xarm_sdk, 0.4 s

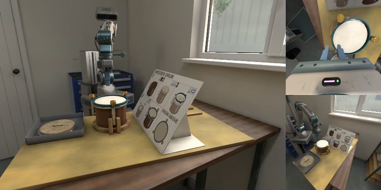R 456 -283 1082, 1 -1 -100, 87 -49 1, 25. Base. Camera 1147 -805 1252, -63 73 -27, 76 65 0
arm.set_servo_cartesian([455.8, -283.0, 1082.2, 179.3, 0.4, 60.4])
arm.set_gripper_position(196)
base.move(0.0, 0.0, 0.0)

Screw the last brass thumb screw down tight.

arm.set_servo_cartesian([449.4, -304.8, 1098.2, 179.9, 0.6, 106.6])
arm.set_gripper_position(281)
